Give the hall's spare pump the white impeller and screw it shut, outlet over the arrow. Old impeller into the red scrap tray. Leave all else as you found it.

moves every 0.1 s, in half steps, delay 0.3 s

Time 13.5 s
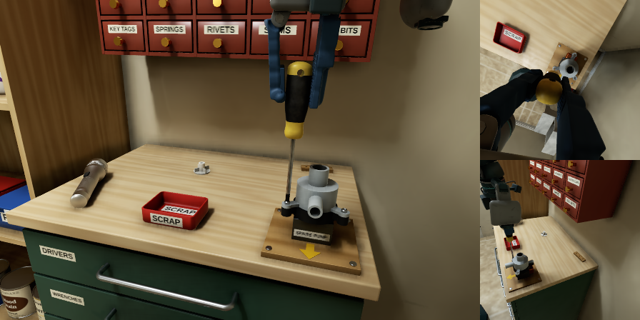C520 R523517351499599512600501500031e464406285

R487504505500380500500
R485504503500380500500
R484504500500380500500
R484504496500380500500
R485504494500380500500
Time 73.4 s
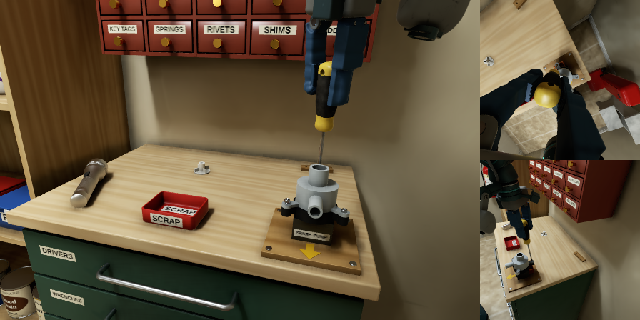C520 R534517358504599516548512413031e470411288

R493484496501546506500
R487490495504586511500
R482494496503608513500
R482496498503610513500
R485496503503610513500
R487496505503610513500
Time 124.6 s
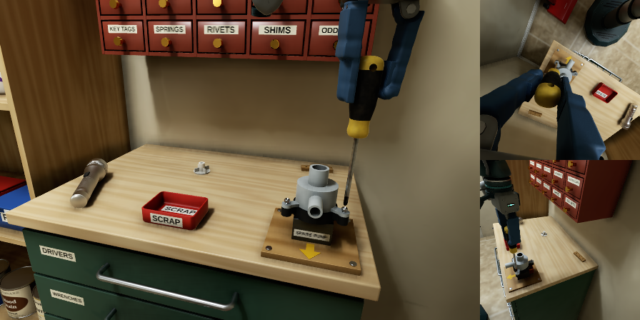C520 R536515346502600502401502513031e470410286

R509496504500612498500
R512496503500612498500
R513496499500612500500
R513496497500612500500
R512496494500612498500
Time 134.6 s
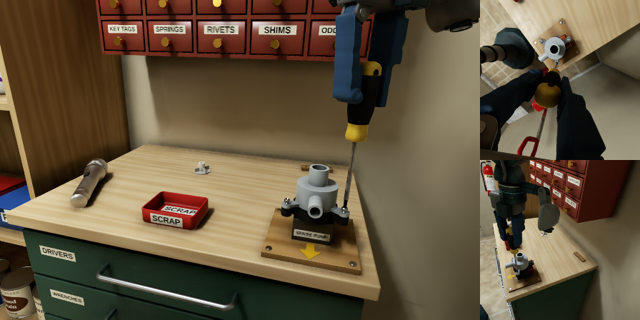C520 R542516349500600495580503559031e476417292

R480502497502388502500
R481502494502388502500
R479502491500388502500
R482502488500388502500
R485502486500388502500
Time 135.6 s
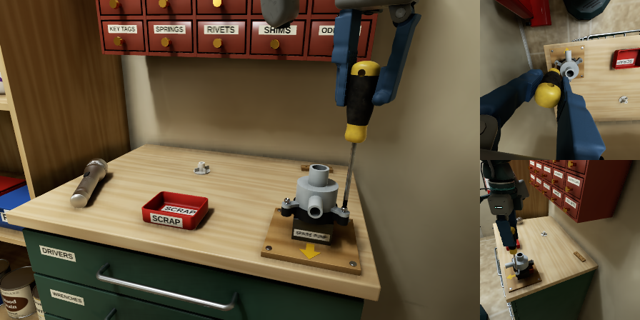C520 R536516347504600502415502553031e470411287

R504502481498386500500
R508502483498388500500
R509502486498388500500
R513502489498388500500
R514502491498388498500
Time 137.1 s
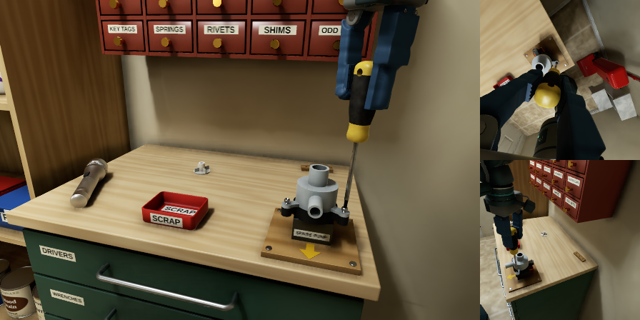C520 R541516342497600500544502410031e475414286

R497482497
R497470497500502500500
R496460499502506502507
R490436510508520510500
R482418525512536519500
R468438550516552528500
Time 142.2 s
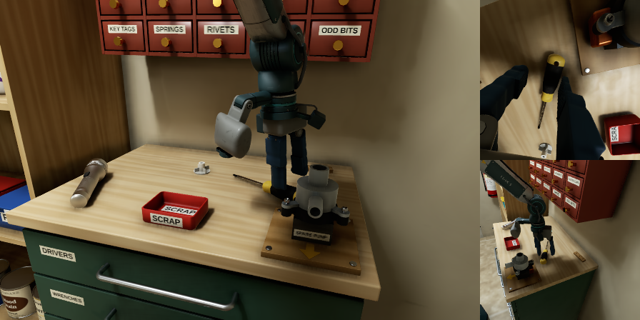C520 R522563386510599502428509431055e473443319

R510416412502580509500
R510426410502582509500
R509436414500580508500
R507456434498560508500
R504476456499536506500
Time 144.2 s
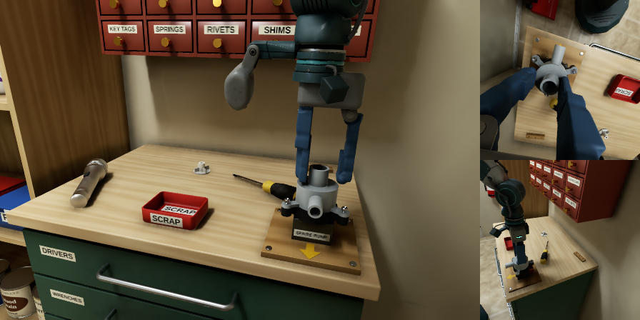C520 R527546355500600499404500527042e475423300

hold
R497498497502500500460
R497498497502500500460
R498496498500500500460
R498496498500500500470
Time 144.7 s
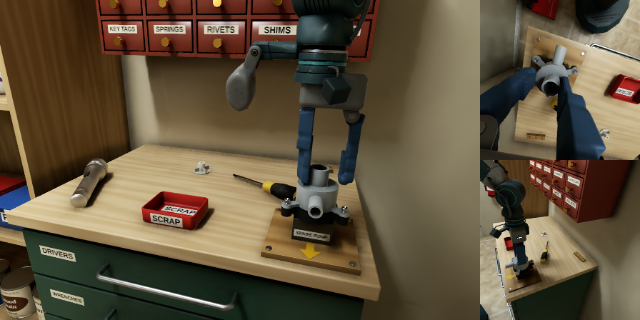C520 R527546355500600499404500527042e475423300

hold
hold
R498494498
R498490498
R498486498
R498484498
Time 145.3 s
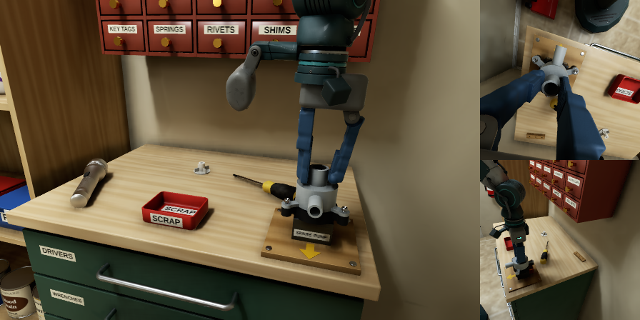C520 R527546355499600500404499527028e476423300

R498486498
R498490498
hold
hold
hold
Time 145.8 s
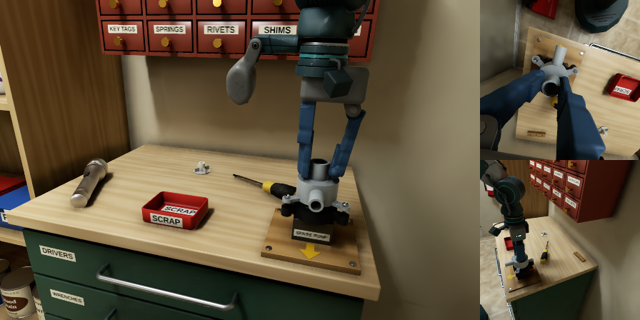C520 R527544355499600500404499527028e475422299

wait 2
R497486497
R497476497
R497470497500502502500
R497470497
R488472497
R472476498
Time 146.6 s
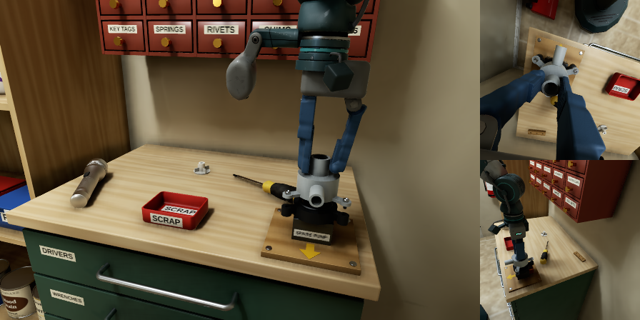C520 R527542355500600500404500527028e474421298

R445480498
R423486497
R413504496
R415526497
R423546497
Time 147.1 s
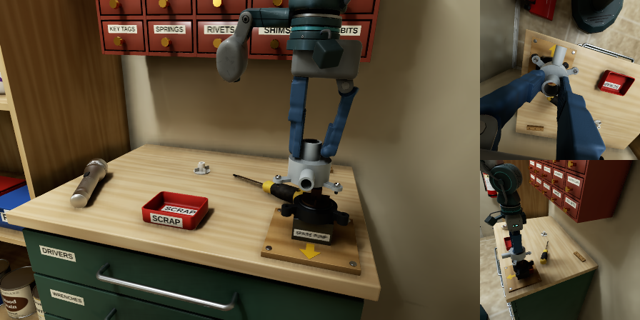C520 R521536355499600500404499528028e470416296

R429558496
R437566498
R443568497
R458564496
R470558497
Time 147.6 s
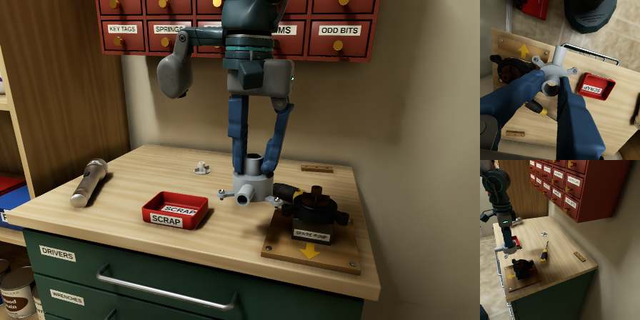C520 R499546354499600499404499528028e461414300

R484540498
R492524498
R497512497
R499506496
R498500498
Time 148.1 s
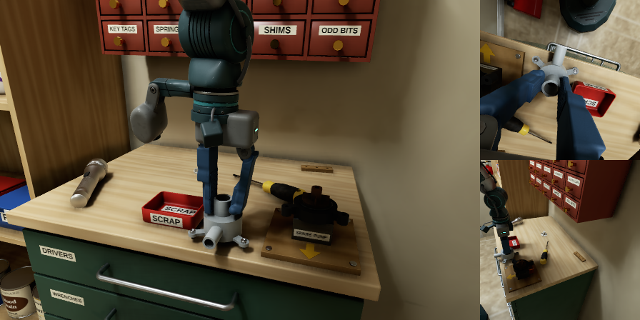C520 R491561354498600499404499527028e462419306

R498498498500500500514
hold
hold
hold
R498494498
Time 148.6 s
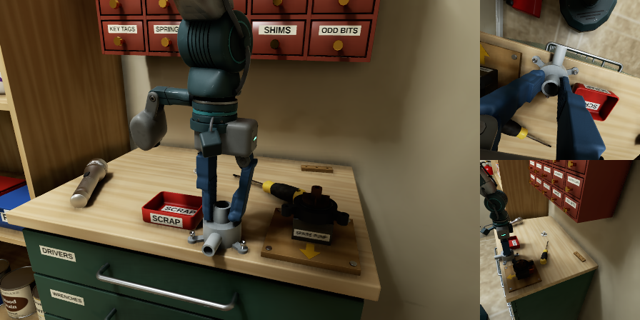C520 R491563354498600500404499527028e462420307

R496484499
R496472499
R496462499
R497462497
R497474497
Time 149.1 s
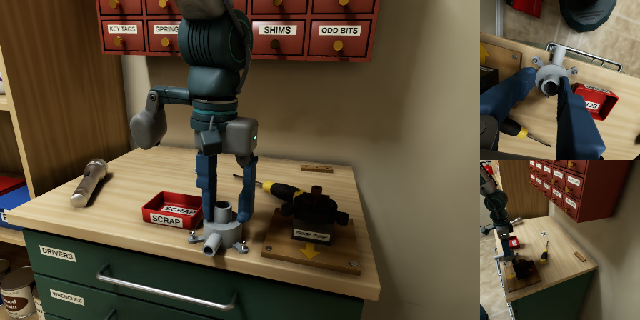C520 R491562354498600500404499527042e462420307

hold
hold
hold
hold
R515482497500500500518
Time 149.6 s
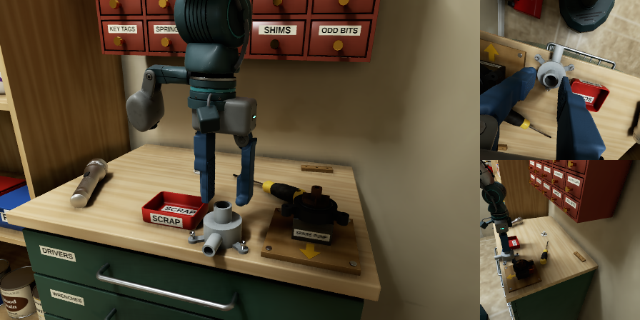C520 R490555354498600500404499527042e460416304

R535466498
R568454499
R597452500500500498500
R617458500
R617468500500498498500
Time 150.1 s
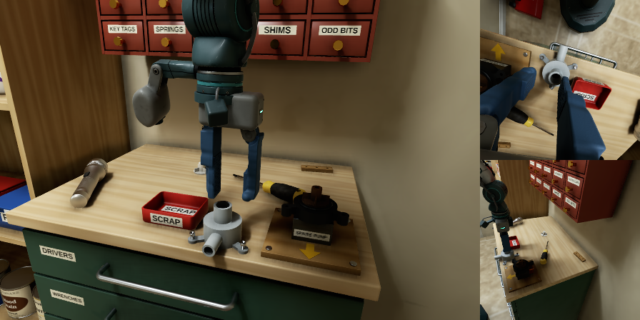C520 R494552355498600500404499527042e461415302

R594482501
R562492500
R527496498
R507496497
hold
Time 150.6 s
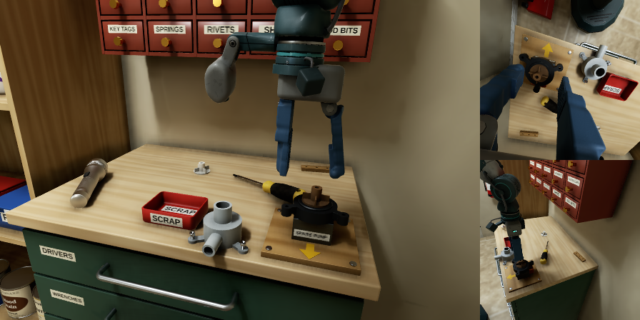C520 R521544355499600500404499527060e472420299

R498498498500500498500
hold
hold
hold
R498512498500500500492
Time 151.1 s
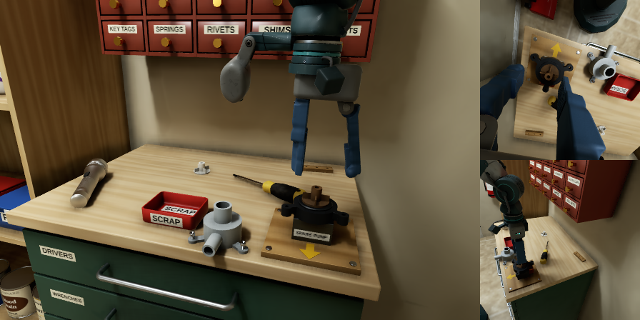C520 R525543355499600500404499527060e474421299

R500530498
R500546498
R500550500
R498540498
R498522498
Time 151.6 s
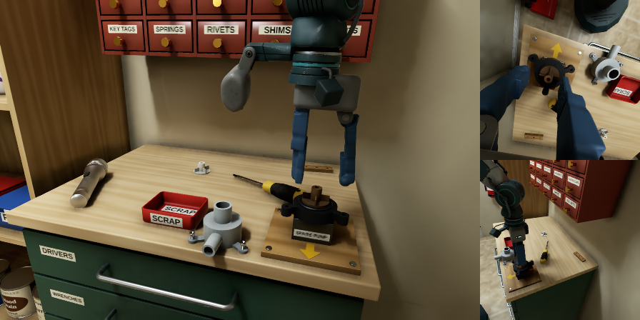C520 R525549355499600500404500527052e476424301

R501506496
R503502497
hold
hold
R503502497500500498460
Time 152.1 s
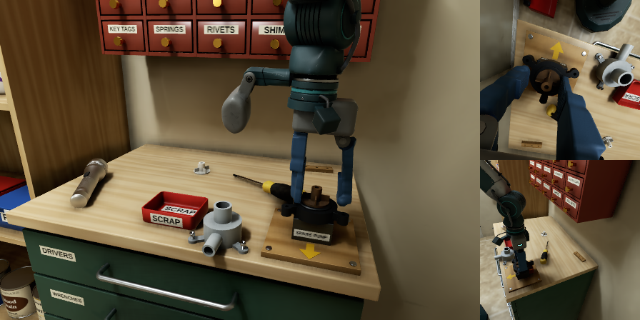C520 R526555356500600500404500526052e477427303

R503502497500500498460
R501502496498500500460
R501502496498500500460
R499502496500500500490
R501502496500500498490
R501502496500500498490
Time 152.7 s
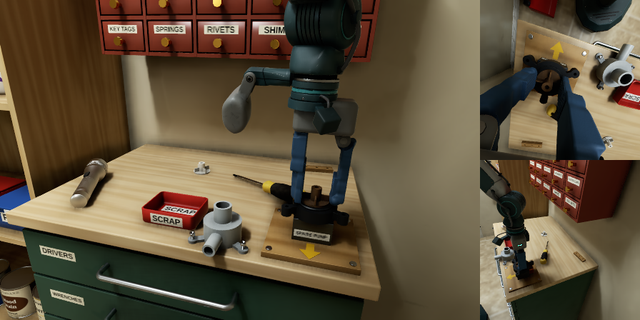C520 R526555356500600500404500527040e478427303

hold
R499502496500500500500
hold
hold
hold
hold
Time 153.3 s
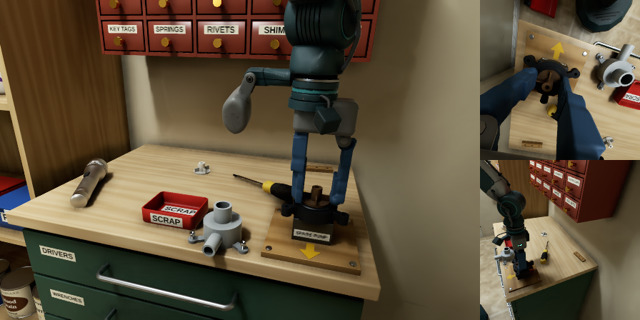C520 R526555356500600500404500526040e477427303

R499494496
R499486496
R501472496
R499462496
R501466496
R497474497
R479484503497500497500
R457488509495500495500
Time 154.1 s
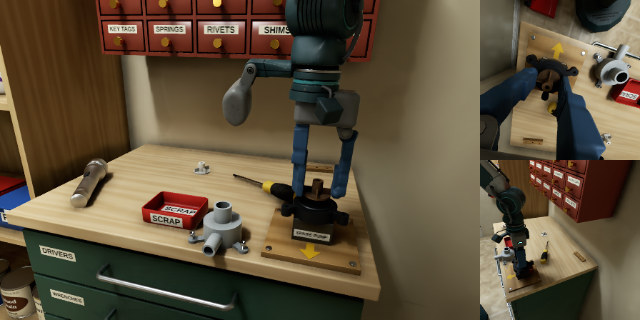C520 R526550355500600500404500526040e476424301

R422494517494502492500
R394502523494502490500
R379514528494500490500
R377520527497498493500
R379526528499498496500
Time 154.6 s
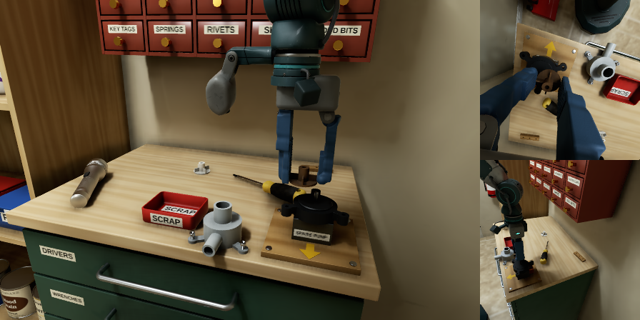C520 R518548357503600497404504527040e470421302

R379530528499500494500
R381536528499500494500
R387538526502498492500
R415532520503496495500
R446524510503496497500
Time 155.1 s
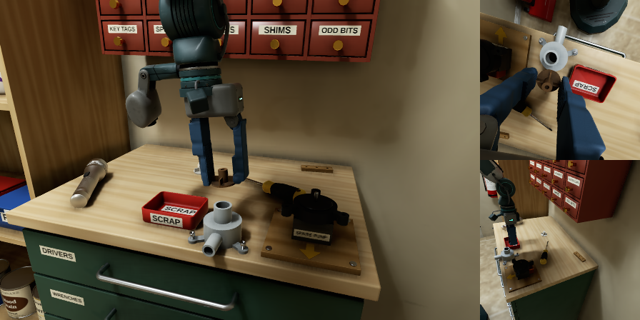C520 R486554365511599494404513527040e453419310

R474512504502498498500
R492504500
hold
hold
hold
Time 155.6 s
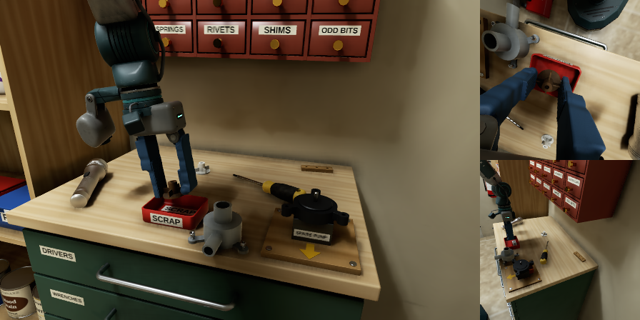C520 R467562370517598495405517525040e442422317

R497502497503500507500
R496508499505498515500
R496518499507498524500
R498526500507498524500
R498532500507498516500
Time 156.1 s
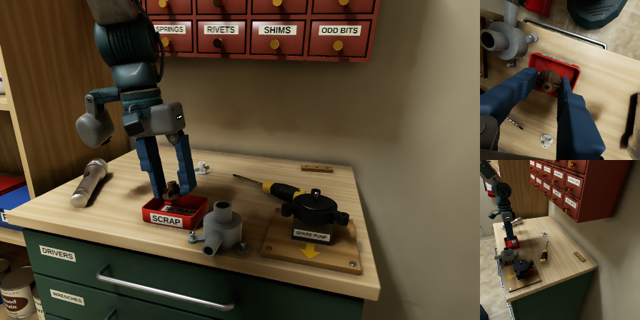C520 R467562370515599496404516525040e442422317

R498530500503500507500
R497520497
R498510498500500500500
hold
R498498498500500500510
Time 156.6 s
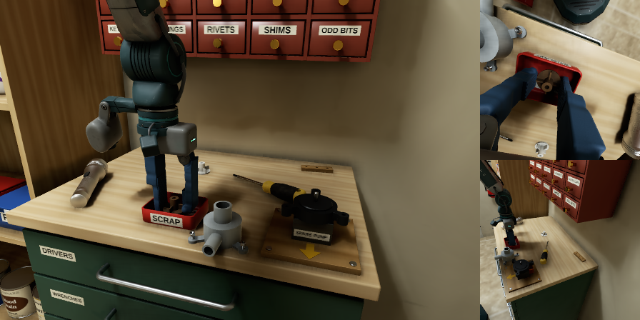C520 R467570371500600500403499524040e449426319

R498496498500500500505
hold
hold
R498496498
R496484499
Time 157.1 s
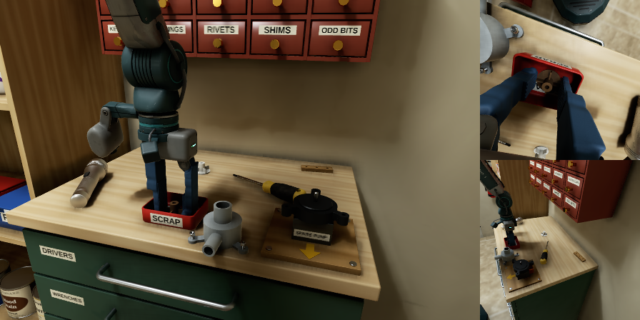C520 R467571371499600500403499524040e449427320

R494470499
R495460497
R497460497
R498472498
hold
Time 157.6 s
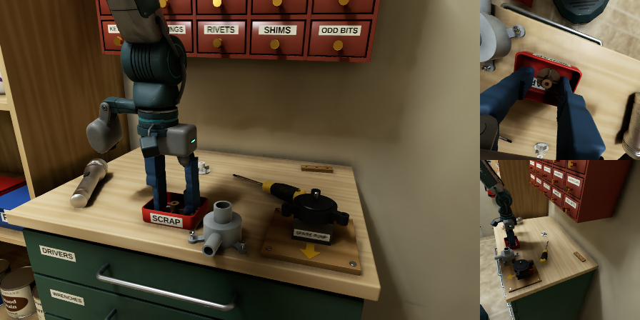C520 R466568371499600500403499524045e449425318

hold
hold
R500492500501484496515
R500486500502464492500
R501480504501438488500
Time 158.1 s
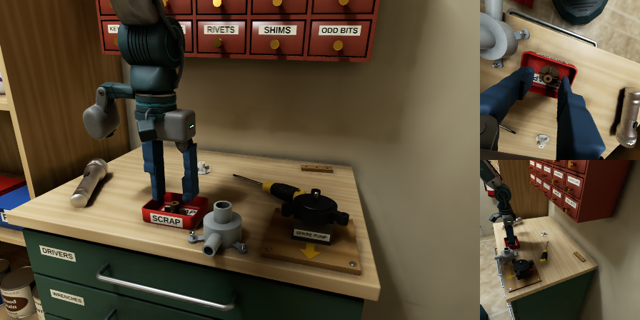C520 R466563371499600500403499524045e448422316

R502478511498416483500
R503476523497404479500
R507478534495402476500
R513484552491402475500
R517488570489402475500
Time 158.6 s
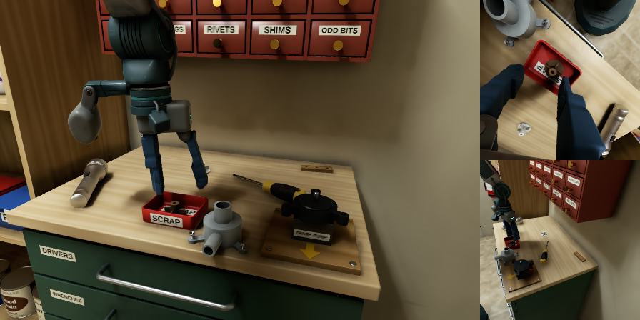C520 R467560373509600502404509473060e443420315

R520490591488404473500
R525494604486406470500
R527498613484406470500
R530500611483408467500
R529504599483410465500
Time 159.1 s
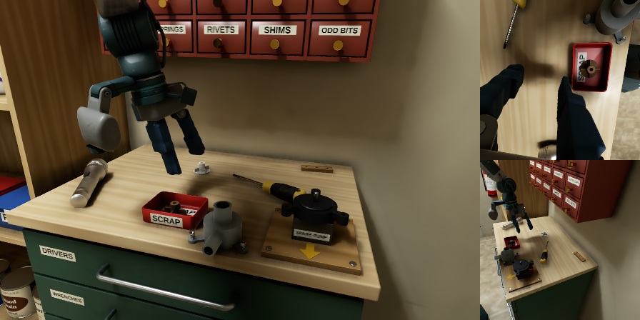C520 R471557388525597508457519412060e440424319

R523506579481416465500
R515504551486434472500
R509502525492456480500
R503500507496478489500
hold
